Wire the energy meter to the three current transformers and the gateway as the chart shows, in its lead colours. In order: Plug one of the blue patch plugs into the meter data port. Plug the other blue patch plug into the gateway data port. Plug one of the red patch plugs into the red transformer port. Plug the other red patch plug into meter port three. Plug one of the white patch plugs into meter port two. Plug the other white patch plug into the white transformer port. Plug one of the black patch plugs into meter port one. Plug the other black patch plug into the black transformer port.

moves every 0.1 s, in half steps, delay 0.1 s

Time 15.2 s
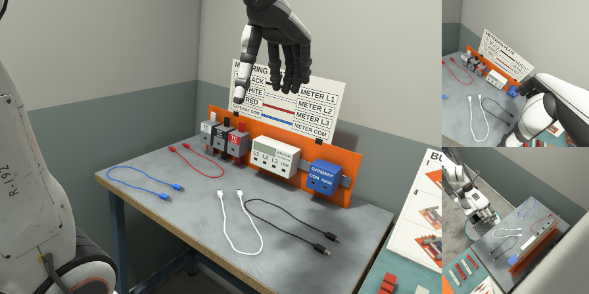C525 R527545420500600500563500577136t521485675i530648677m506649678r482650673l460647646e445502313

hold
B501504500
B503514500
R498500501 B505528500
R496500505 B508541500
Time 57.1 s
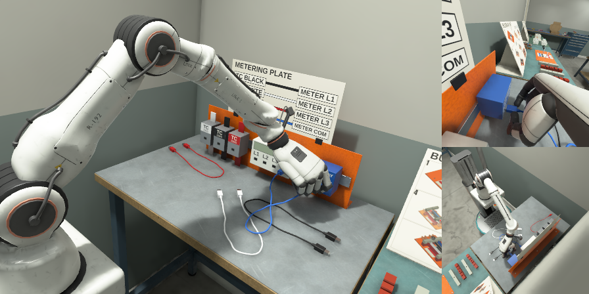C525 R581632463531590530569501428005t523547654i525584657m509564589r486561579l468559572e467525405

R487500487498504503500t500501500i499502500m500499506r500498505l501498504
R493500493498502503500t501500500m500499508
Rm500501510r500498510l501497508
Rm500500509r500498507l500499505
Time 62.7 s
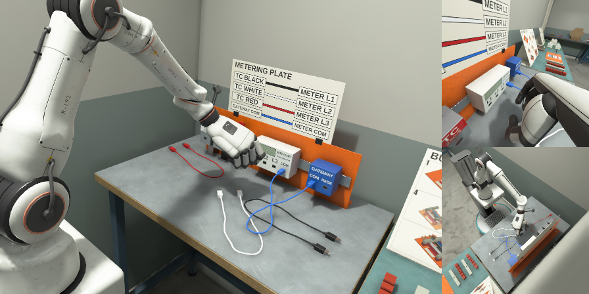C525 R528624490524589539586500449018t524539654i524594657m509562605r486557594l470556585e441511402

R421510559504478501500
R423510560504478501500
R425512561504478501500
R426514562504476501500
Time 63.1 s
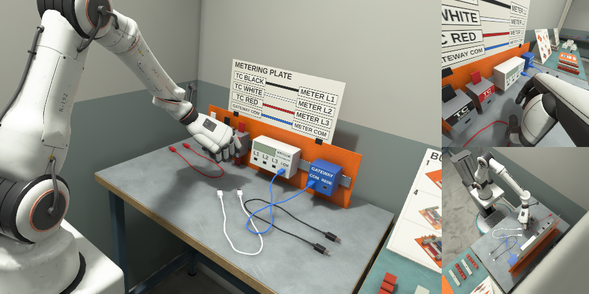C525 R510626504518588544593500463018t524539654i524594657m509562605r486557594l470556585e436511405

R426514562504478501500
R428514563504480501500
R429516566504480501500
R432518568504480501500
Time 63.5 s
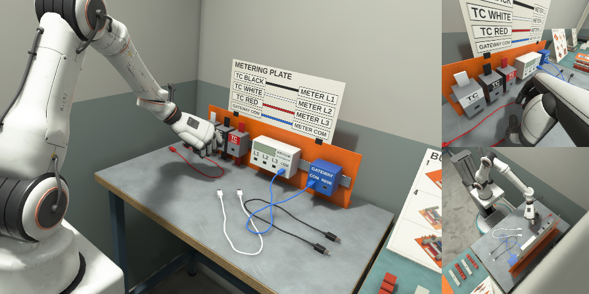C525 R493629518511587548598500478018t524539654i524594657m509562605r486557594l470556585e433514410

R434518569504482501500
R435520570504484501500
R442522572504486501500
R447526578503488499500
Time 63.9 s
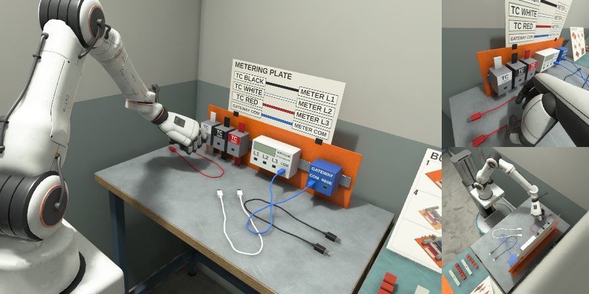C525 R478634534505586551600500491018t524539654i524594657m509562605r486557594l470556585e429519418

R459528578503490499500
R478528571504492501500
R501526558
R518522545502498501500
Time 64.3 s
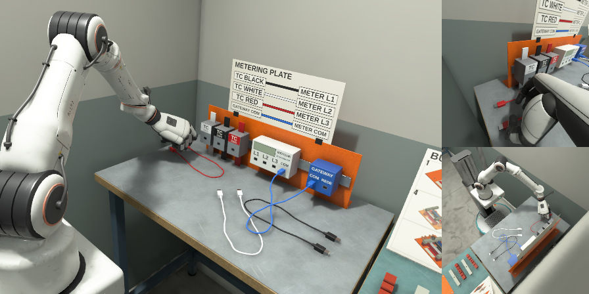C525 R468641551501585552600500499018t524539654i524594657m509562605r486557594l470556585e427529430

R528516535
R527510525
R521506516
R513502506
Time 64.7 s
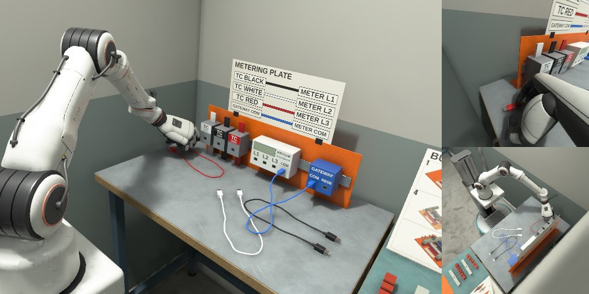C525 R472645560500585552600500500018t524539654i524594657m509562605r486557594l470556585e429537436

hold
hold
hold
R499496497
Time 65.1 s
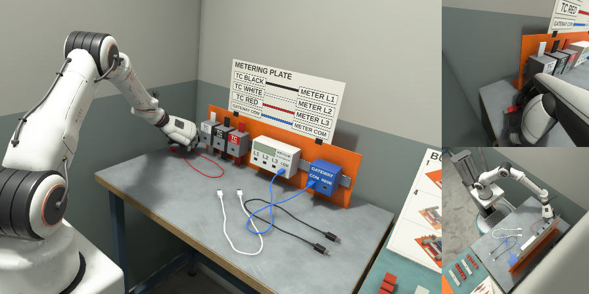C525 R474646561500585553600500500018t524539654i524594657m509562605r486557594l470556585e430538437

hold
R503498502
R507500504500498500500
R508502505500496500500
R508500505
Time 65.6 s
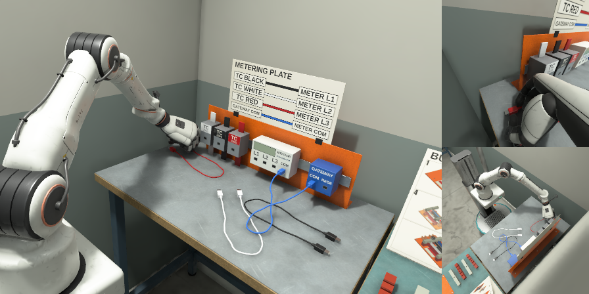C525 R474646562500585553600500501018t524539654i524594657m509562605r486557594l470556585e430538437

R509500504502498501500
R508502503
R499498497500500500500
hold
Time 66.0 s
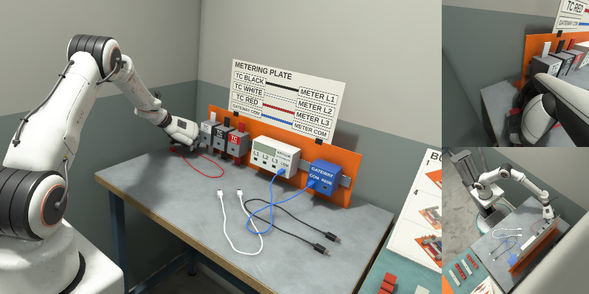C525 R475647564499585553600500502018t524539654i524594657m509562605r486557594l470556585e431540438

hold
hold
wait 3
R504498498
R506502499500498500500
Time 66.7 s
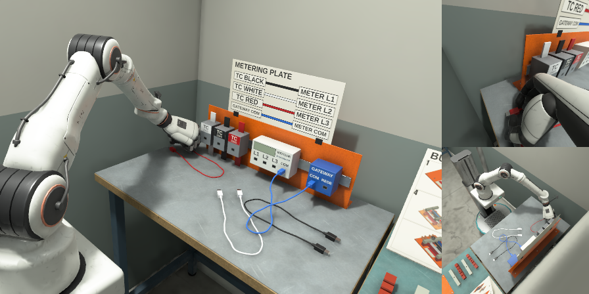C525 R475647564499585553600500502018t524539654i524594657m509562605r486557594l470556585e431539438

R499498497500500500500
R499496497
hold
hold
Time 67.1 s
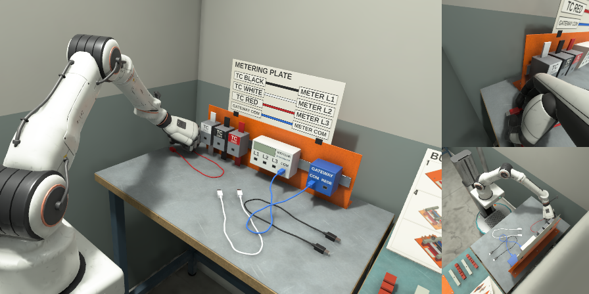C525 R475647564499585553600500502018t524539654i524594657m509562605r486557594l470556585e431540438

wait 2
Rt500498500i500502500
R497498498
R494500498i500501500
R494502498
R497506498
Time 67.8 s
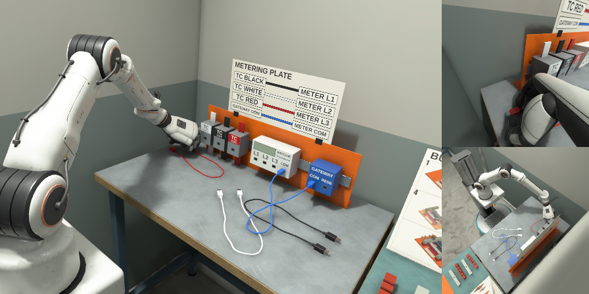C525 R475647564499585553600500502020t524537654i524596657m509562605r486557594l470556585e431540438

R499508497
R499506497
R499504497
R499504497
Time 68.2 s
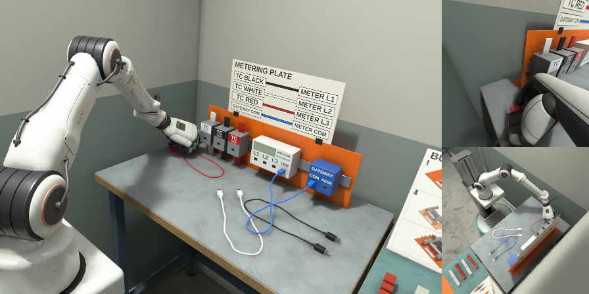C525 R474649564499585553600500502020t524537654i524596657m509562605r486557594l470556585e431540439

R499504497
R499504497
R499504497
R501504498
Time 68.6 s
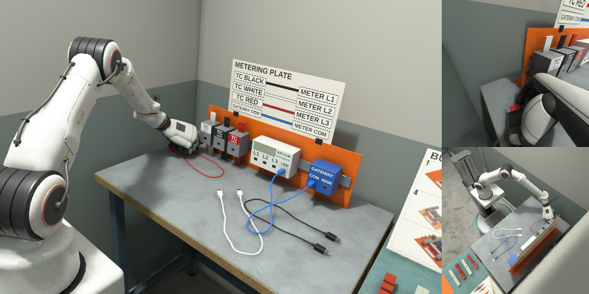C525 R474650564499585553600500502020t524537654i524596657m509562605r486557594l470556585e431541439

R501506498
R499506497
R499496497t499500500i499501500
hold
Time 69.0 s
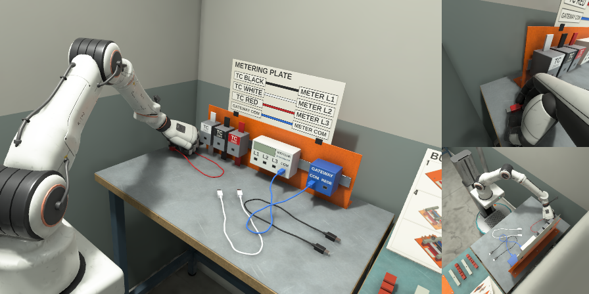C525 R474651564499585553600500502020t525537654i524595656m509562605r486557594l470556585e431542439

hold
hold
hold
hold
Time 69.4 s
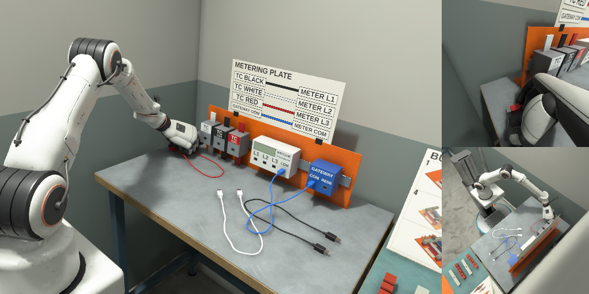C525 R474651564499585553600500502021t524537654i524596656m509562605r486557594l470556585e431542439

Rt500504500i500497500
Rt500505500i500495500
Rt500505500
Ri501495500
Ri501495500
R499498497t500501500i501495500
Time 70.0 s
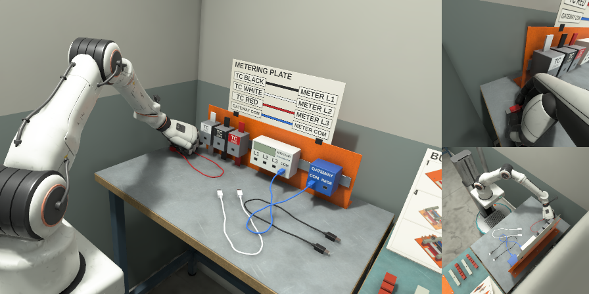C525 R474651564499585553600500502013t524542654i524592656m509562605r486557594l470556585e431541439

Rt500502500i500495500
Rt500503500i500495500
Rt500499500i500495500
Rt500502499i500497499r500500499
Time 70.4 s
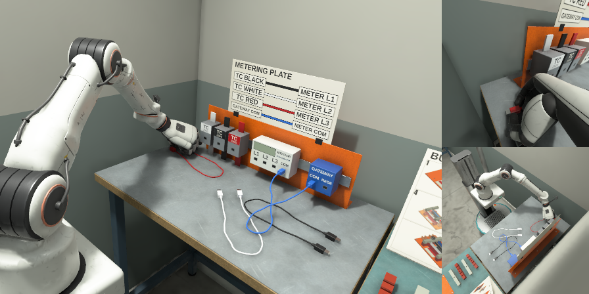C525 R474651564499585553600500502009t524544655i525587657m509562605r486557594l470556585e431541439

Rt500505498i501495497m500500496r500500496l500500497
Rt500508498i501493497l501500496
Rt501507498m500500495r500500496
Rt501506498m500500495r500500496l501501496
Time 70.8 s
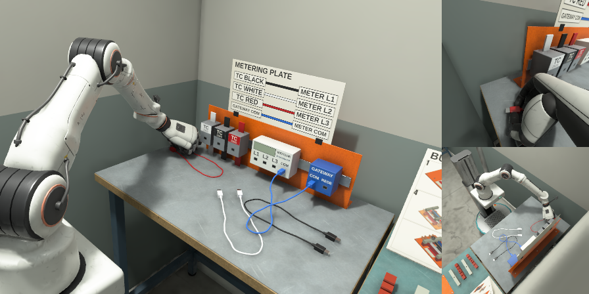C525 R474651564499585553600500502005t524546654i526583656m509562602r486557591l470556582e431541439

Rt501504499i501497499r500500496
R501498498t500502499i500498499m500500496r500501496l500501497
Rm500500496r500501496l500501497
Rt500503499i500497499m500500496l500501497
